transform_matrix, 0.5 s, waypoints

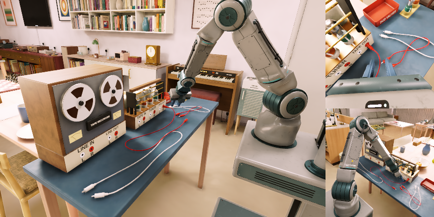R 555 -103 883, 43 -41 -81, -69 -72 0, 30. Base. Camera 138 806 1264, 45 -81 -38, -87 -49 3
matrix: 0.581 -0.694 0.425 0.555 -0.563 -0.720 -0.406 -0.103 0.588 -0.004 -0.809 0.883; gripper: 0.030
base: 0.000 0.000 0.000

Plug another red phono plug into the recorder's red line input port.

matrix: 0.178 -0.974 0.142 0.510 -0.770 -0.228 -0.596 -0.079 0.613 -0.003 -0.790 0.879
